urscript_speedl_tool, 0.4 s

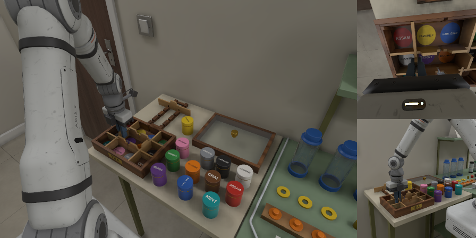R -246 589 649, 0 100 0, 82 0 -58, 5. Base. Camera 627, -3 63 78, 100 5 0

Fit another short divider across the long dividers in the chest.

speedl(in_tool([0.000, 0.000, 0.006, 0.00, 0.00, 0.00]), a=5)
rq_move(199)
set_base([0.000, 0.000, 0.000])
